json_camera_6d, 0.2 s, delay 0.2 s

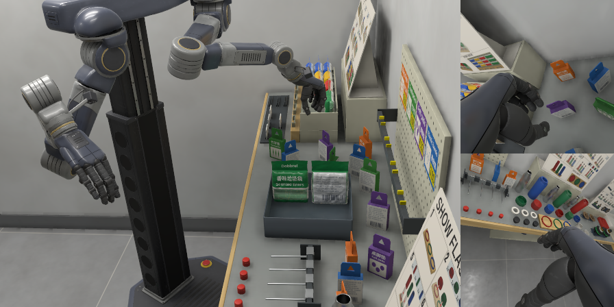R -299 75 1173, 8 88 47, 76 25 -60, 96, tips 15 -12 123, 21 106 124, 4 106 125, -13 107 122, -28 104 102. L 266 -142 1663, 9 88 48, -86 31 -41, 25, tips 15 -27 124, 21 -66 125, 4 -67 125, -12 -68 122, -28 -70 110. Base. Camera 1708, -9 -87 -48
{"right": {"position": [-0.299, 0.075, 1.173], "rotation": [0.643, -0.409, 0.648, 0.762, 0.252, -0.597], "gripper": 0.096, "thumb": [0.015, -0.012, 0.123], "index": [0.021, 0.106, 0.124], "middle": [0.004, 0.106, 0.125], "ring": [-0.013, 0.107, 0.122], "little": [-0.028, 0.104, 0.102]}, "left": {"position": [0.266, -0.142, 1.663], "rotation": [0.508, 0.372, -0.777, -0.857, 0.309, -0.413], "gripper": 0.025, "thumb": [0.015, -0.027, 0.124], "index": [0.021, -0.066, 0.125], "middle": [0.004, -0.067, 0.125], "ring": [-0.012, -0.068, 0.122], "little": [-0.028, -0.070, 0.110]}, "base": [0.000, 0.000, 0.000]}

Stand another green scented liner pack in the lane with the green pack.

{"right": {"position": [-0.299, 0.075, 1.173], "rotation": [0.642, -0.408, 0.649, 0.762, 0.252, -0.597], "gripper": 0.096, "thumb": [0.015, -0.012, 0.123], "index": [0.021, 0.106, 0.124], "middle": [0.004, 0.106, 0.125], "ring": [-0.013, 0.107, 0.122], "little": [-0.028, 0.104, 0.102]}, "left": {"position": [0.219, -0.101, 1.602], "rotation": [0.727, 0.277, -0.628, -0.681, 0.400, -0.613], "gripper": 0.025, "thumb": [0.015, -0.027, 0.124], "index": [0.021, -0.066, 0.125], "middle": [0.004, -0.068, 0.125], "ring": [-0.012, -0.068, 0.122], "little": [-0.028, -0.069, 0.110]}, "base": [0.000, 0.000, 0.000]}
